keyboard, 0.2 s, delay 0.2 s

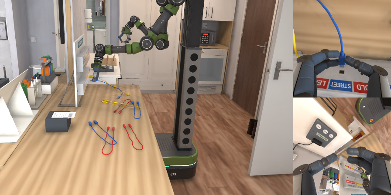R -204 308 2527, -19 94 -29, 84 0 -55, 20, tips 0 -19 129, 12 18 131, -12 19 131. L -363 526 1922, -18 98 6, 5 7 -100, 9, tips 0 13 128, 12 -14 129, -12 -12 130. Base. Camera 1429, 1 31 95, 100 -5 0

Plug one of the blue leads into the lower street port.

R> x1 L> x9
